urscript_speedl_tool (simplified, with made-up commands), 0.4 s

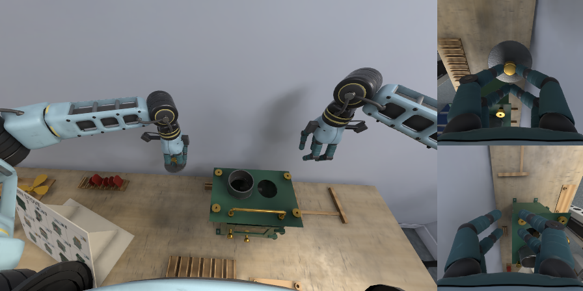R 291 396 304, 0 100 0, -6 0 -100, 26, tips 19 -21 131, 19 21 131, -19 21 131, -19 -21 131. L -140 459 318, 0 100 1, 6 -1 100, 14, tips 19 14 130, 19 -16 131, -19 -5 127, -19 5 127. Base. Camera 783, 0 77 64, 100 0 0

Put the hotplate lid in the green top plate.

right: speedl(in_tool([0.001, 0.000, 0.000, 0.00, 0.00, 0.00]), a=5)
right: rq_move(195)
right: set_thumb([0.000, 0.000, 0.000])
right: set_index([0.000, 0.000, 0.000])
right: set_middle([0.000, 0.000, 0.000])
right: set_ring([0.000, 0.000, 0.000])
left: speedl(in_tool([-0.141, -0.010, -0.134, 0.00, -0.01, 0.02]), a=5)
left: rq_move(254)
left: set_thumb([0.000, 0.003, 0.000])
left: set_index([0.000, -0.002, 0.002])
left: set_middle([0.000, -0.003, 0.003])
left: set_ring([0.000, 0.003, 0.003])
set_base([0.000, 0.000, 0.000])
